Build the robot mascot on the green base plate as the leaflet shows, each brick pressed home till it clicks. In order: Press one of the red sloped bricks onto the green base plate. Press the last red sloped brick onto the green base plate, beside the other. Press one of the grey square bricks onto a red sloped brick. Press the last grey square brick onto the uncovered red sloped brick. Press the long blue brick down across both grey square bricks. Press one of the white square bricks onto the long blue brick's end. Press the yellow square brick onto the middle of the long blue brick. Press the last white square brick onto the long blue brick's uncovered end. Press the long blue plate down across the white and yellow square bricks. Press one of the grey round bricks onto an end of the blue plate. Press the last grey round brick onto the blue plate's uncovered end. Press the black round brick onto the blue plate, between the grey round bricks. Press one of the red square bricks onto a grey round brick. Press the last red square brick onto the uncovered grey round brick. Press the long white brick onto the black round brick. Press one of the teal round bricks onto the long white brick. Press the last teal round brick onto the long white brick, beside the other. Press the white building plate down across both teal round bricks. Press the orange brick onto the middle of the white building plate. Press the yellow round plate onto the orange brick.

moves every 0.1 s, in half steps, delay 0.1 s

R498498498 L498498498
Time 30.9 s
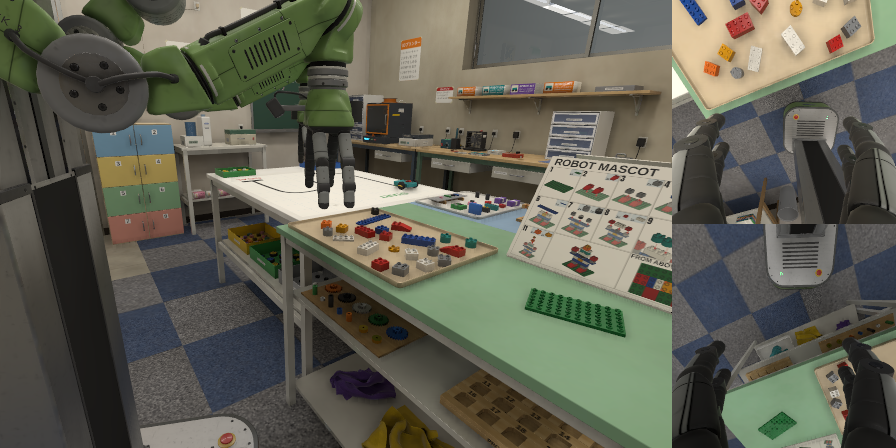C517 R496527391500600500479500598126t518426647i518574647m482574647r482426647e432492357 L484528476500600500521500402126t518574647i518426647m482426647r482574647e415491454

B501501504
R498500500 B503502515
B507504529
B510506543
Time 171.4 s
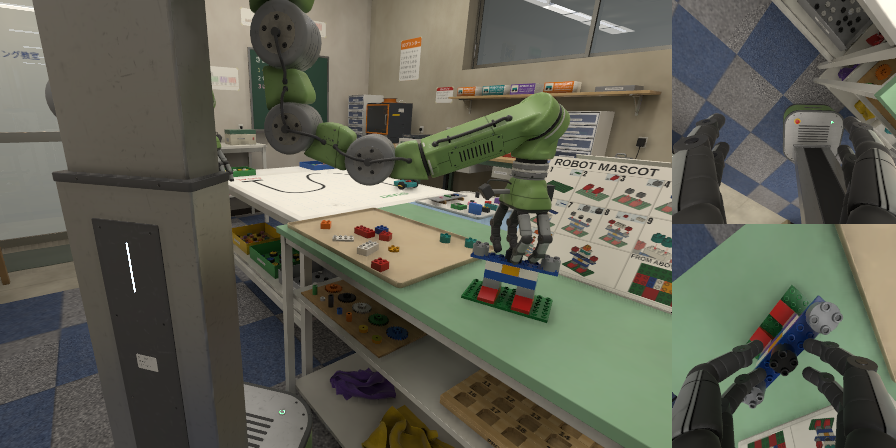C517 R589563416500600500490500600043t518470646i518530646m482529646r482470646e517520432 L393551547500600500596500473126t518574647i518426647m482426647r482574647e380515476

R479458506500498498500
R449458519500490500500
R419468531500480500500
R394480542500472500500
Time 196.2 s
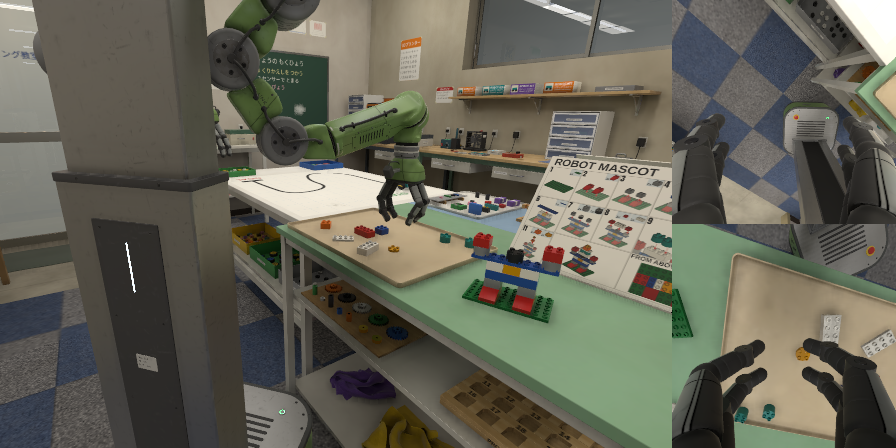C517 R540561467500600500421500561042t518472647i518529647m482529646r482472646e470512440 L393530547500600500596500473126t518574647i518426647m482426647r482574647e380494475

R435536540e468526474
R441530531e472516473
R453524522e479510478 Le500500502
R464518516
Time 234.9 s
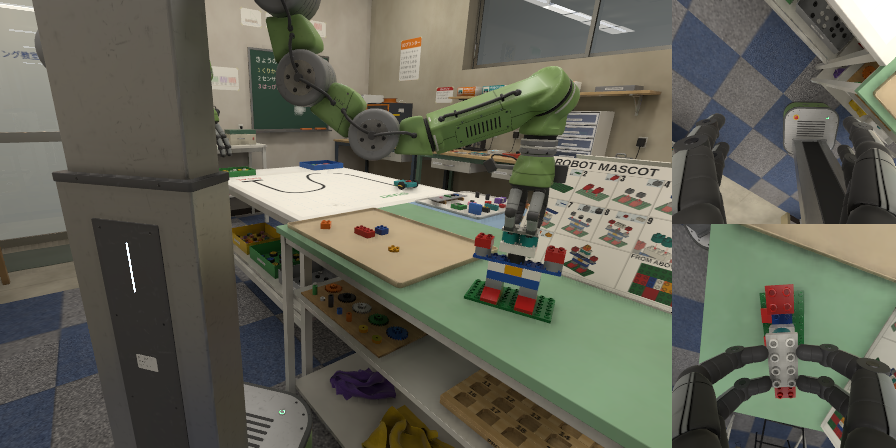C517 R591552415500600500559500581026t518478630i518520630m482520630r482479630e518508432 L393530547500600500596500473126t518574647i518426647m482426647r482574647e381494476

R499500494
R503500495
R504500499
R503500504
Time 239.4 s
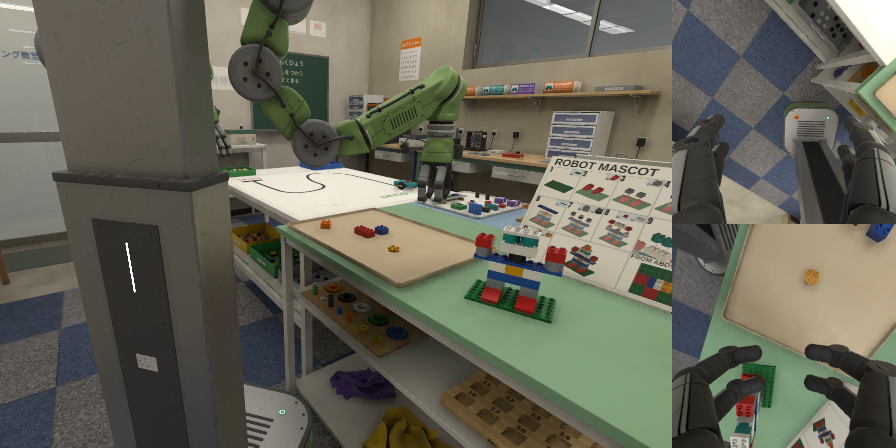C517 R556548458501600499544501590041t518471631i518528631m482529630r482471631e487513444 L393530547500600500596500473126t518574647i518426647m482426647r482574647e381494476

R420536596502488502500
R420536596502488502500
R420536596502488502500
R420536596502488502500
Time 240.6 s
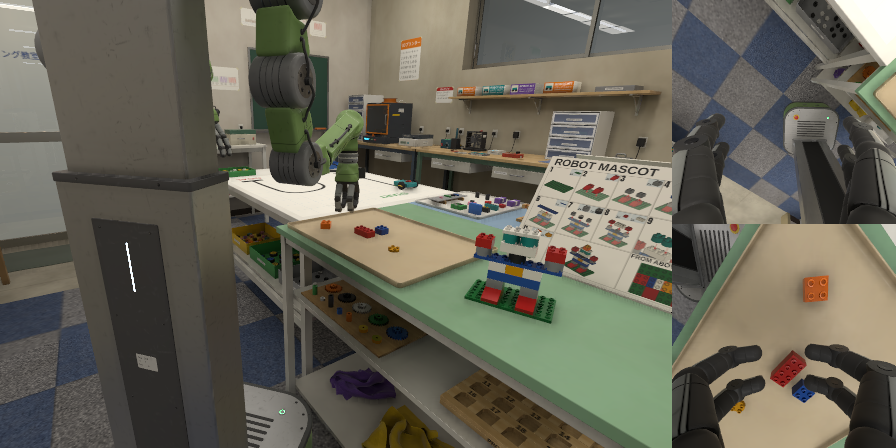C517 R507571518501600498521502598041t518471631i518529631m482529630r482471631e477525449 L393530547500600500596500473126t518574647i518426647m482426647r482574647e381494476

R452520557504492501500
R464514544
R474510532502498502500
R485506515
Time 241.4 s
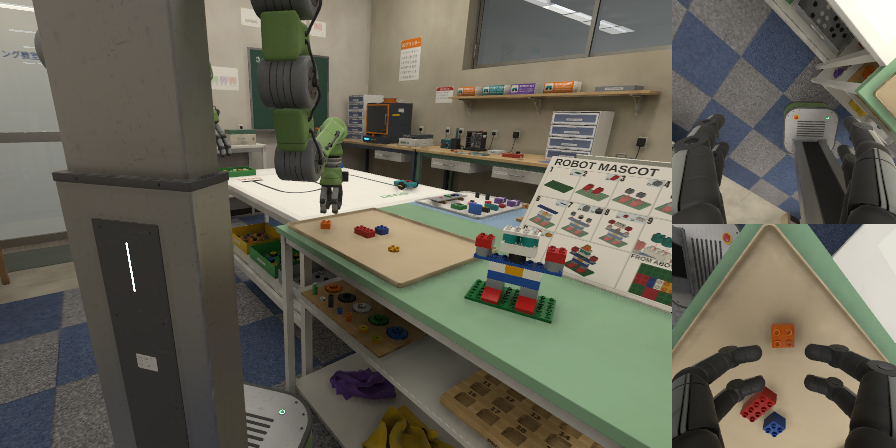C517 R497576531500600500516500599041t518471631i518529631m482529630r482471631e478524457 L393530547500600500596500473126t518574647i518426647m482426647r482574647e380494475

hold
hold
R502500498
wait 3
R498522498500498500500
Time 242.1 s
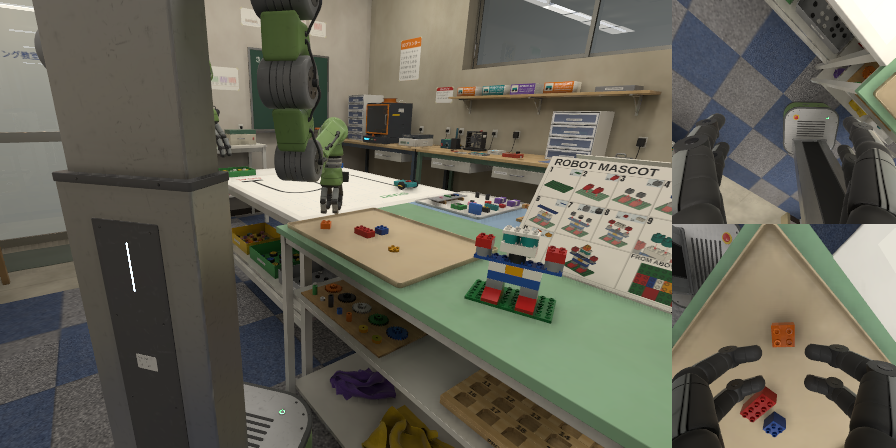C517 R497576531500600500516500599041t518471631i518529631m482529630r482471631e478525457 L393530547500600500596500473126t518574647i518426647m482426647r482574647e380494475

R498544498
R498550498
R500540500t500503500i500497500m500497500r500503500
R500528498t500505500i500495500m500492500r500505500
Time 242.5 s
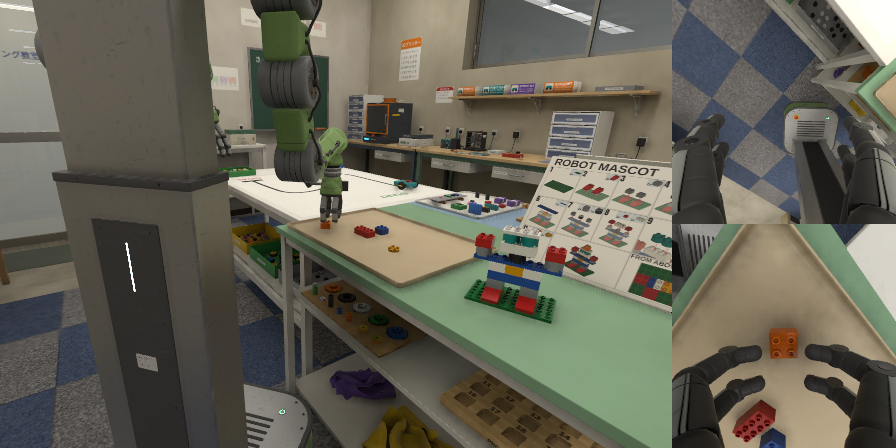C517 R497584531500600499515501599041t518471631i518528631m482529630r482471631e478525456 L393530547500600500596500473126t518574647i518426647m482426647r482574647e380494475

R499520496t500505500i500495500m500495500r500505500
R500510498i500495500m500495500r500505500
Rt500502500i500495500m500495500r500505500
R500500498t500502500r500504500
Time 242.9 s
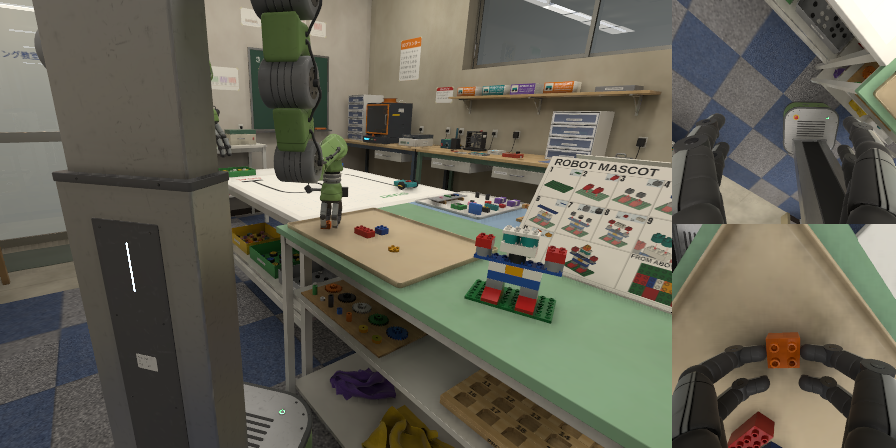C517 R497588531500600500515500599030t518477631i518523631m482522630r482477631e478525456 L393530547500600500596500473126t518574647i518426647m482426647r482574647e380494475

R500500498t500500499i500496498m500497498r500504498
Rt500506497i500488494m500490495r500511495
Rt500511494i500481489m500484490r500517490
R500496498t500512494i500482490m500485492r500515491
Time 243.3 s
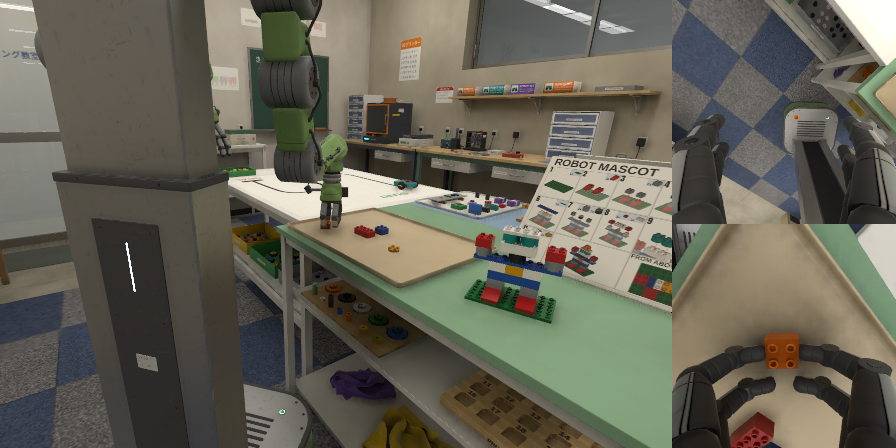C517 R497588531500600500515500599026t518477630i518520629m482511625r482489626e478525456 L393530547500600500596500473126t518574647i518426647m482426647r482574647e380494475

R500480498t500512494i500481490r500509495
R501462496t500517493i500476489m500491498r500509498
R513442483500502500500i500476488
R528430466500504500500t500516492m500490496r500510496
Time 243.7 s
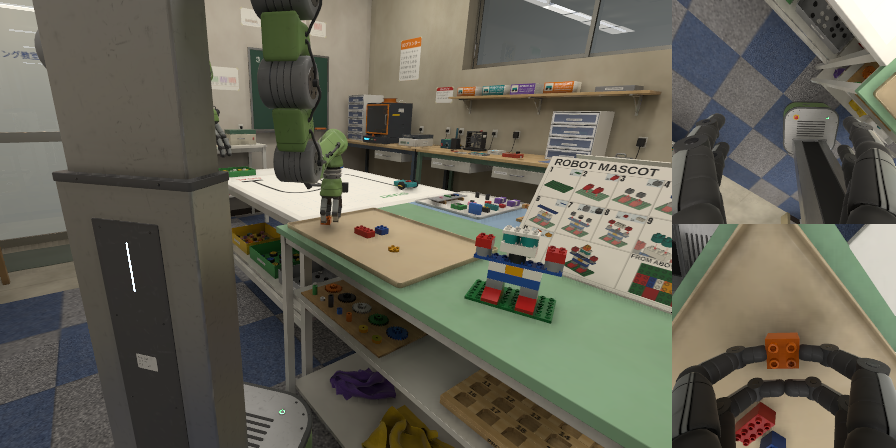C517 R498581529500600500515500599025t518479631i518520631m482507625r482494625e478525455 L393530547500600500596500473126t518574647i518426647m482426647r482574647e380494475

R551434438500508500500i500475485
R568446414498510500500
R580458402498512500500
R583464399498512500500
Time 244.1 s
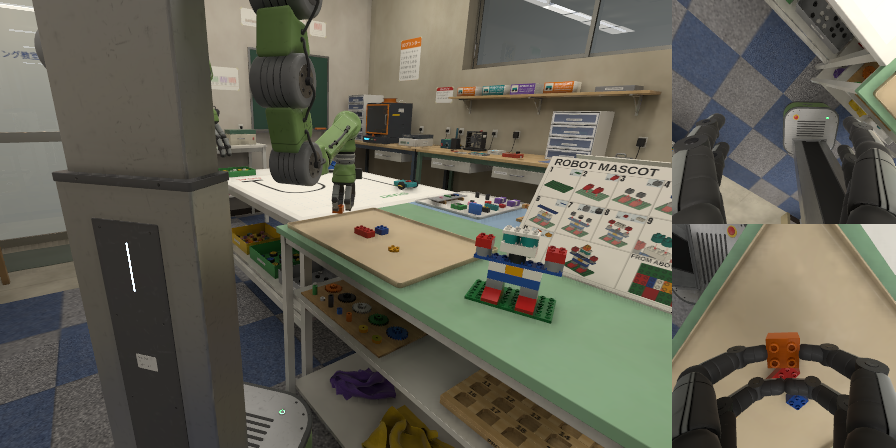C517 R508570516500600501521499598025t519479630i518520631m482507626r482494626e477525449 L393530547500600500596500473126t518574647i518426647m482426647r482574647e380494475

R583466397498512500500
R583466397498512498500
R583466397498512498500
R583466397496512499500
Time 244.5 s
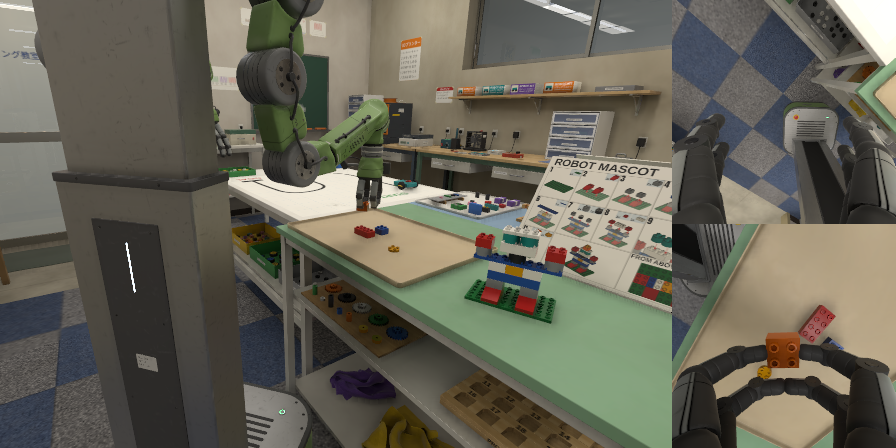C517 R526563495500600501529499596025t519479630i518520631m482507626r482494626e475524443 L393530547500600500596500473126t518574647i518426647m482426647r482574647e381494476

R585466397496512499500
R585466397498512498500
R583466395498512498500
R583464395498512498500
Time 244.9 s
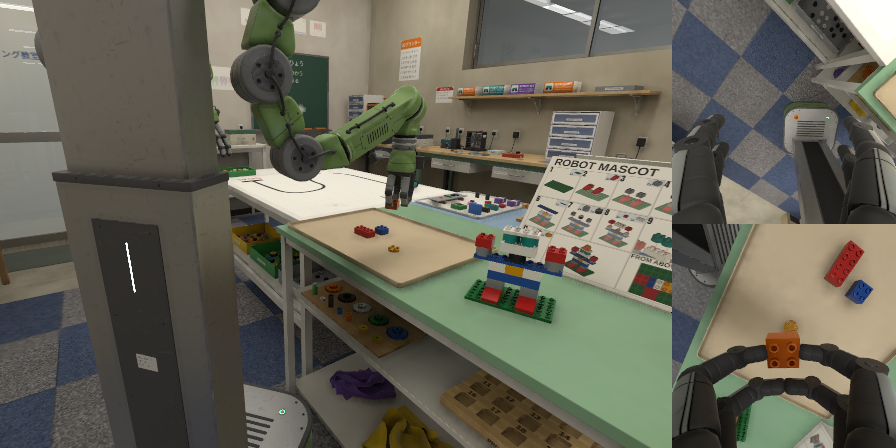C517 R546555472499600501538499593025t519479630i518520631m482507626r482494626e480520444 L393530547500600500596500473126t518574647i518426647m482426647r482574647e381494476

R583464395498512498500
R584464395498512498500
R584468395498512498500
R584470395498512498500
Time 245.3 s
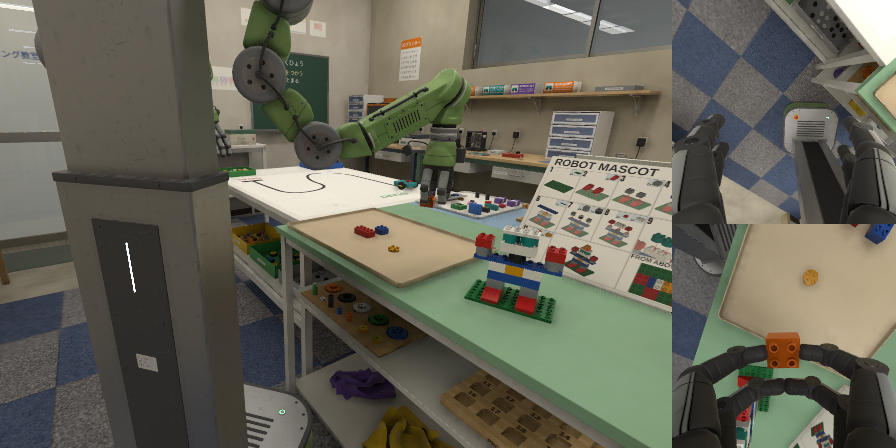C517 R564548451499600501546499589025t519479630i518520631m482507626r482494626e493513443 L393530547500600500596500473126t518574647i518426647m482426647r482574647e380494476

R584476393498510498500
R584480393498510498500
R581484398498510498500
R574484405498510498500
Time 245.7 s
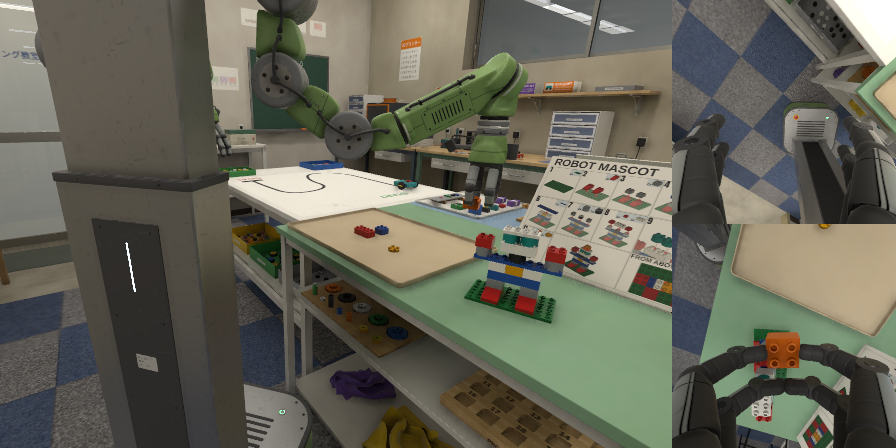C517 R579544432499600501551500586025t519479630i518520631m482507626r482494626e506509439 L393530547500600500596500473126t518574647i518426647m482426647r482574647e380494476

R563486420498510498500
R551488432497508496500
R539490449499506496500
R525492464
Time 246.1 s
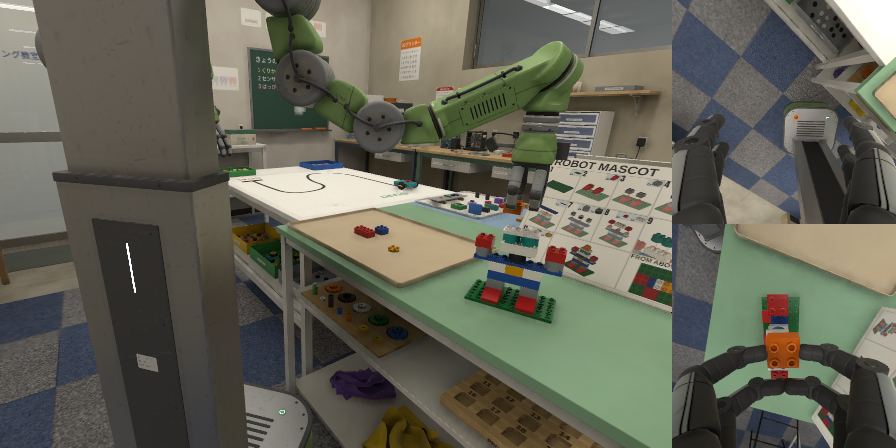C517 R593542415499600501557500582025t519479630i518520631m482507626r482494626e522503431 L393530547500600500596500473126t518574647i518426647m482426647r482574647e381494476

R512494479
hold
hold
hold
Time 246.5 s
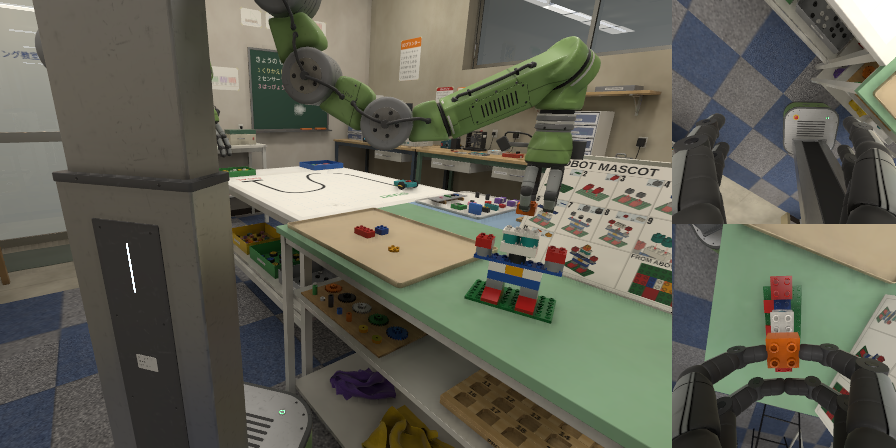C517 R595541413500600500557500582025t519479630i518520631m482507626r482494626e524502430 L393530547500600500596500473126t518574647i518426647m482426647r482574647e381494476

hold
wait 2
R496498501
hold
hold
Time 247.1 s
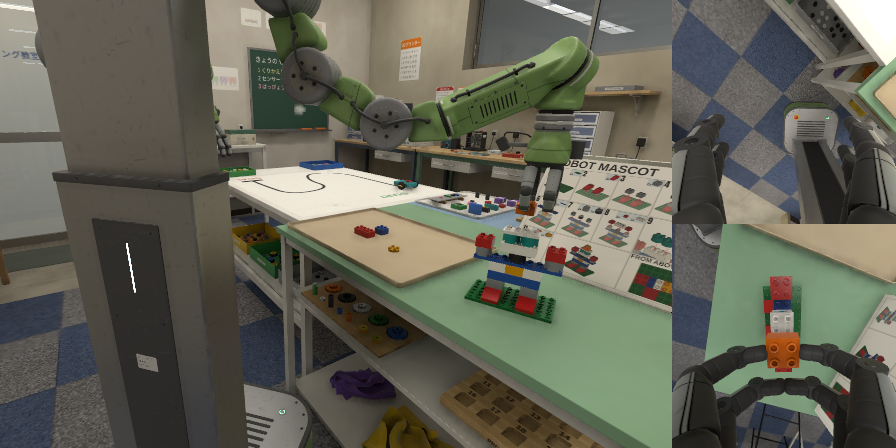C517 R595542413500600500557500582025t519479630i518520631m482507626r482494626e523503430 L393530547500600500596500473126t518574647i518426647m482426647r482574647e381494476

hold
R498518498498500500500
R497536496
R498538498
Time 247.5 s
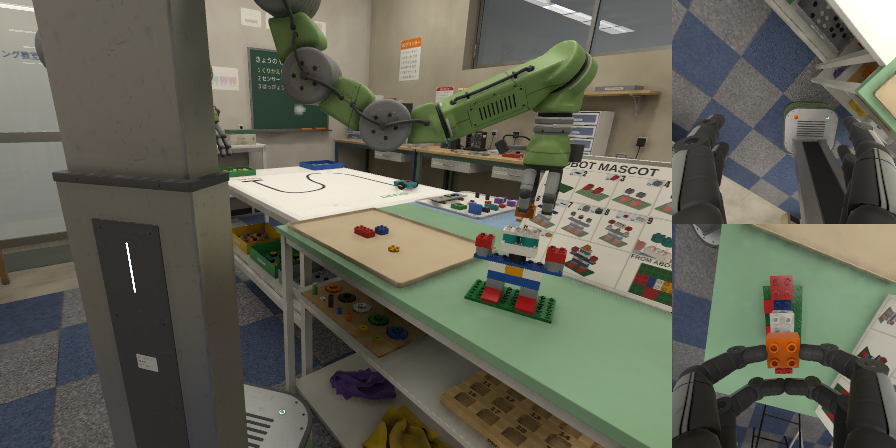C517 R595544413500600499557501582025t519479630i518520631m482507626r482494626e523503430 L393530547500600500596500473126t518574647i518426647m482426647r482574647e381494476

R498526498
R500514500
R500506500
R498500500
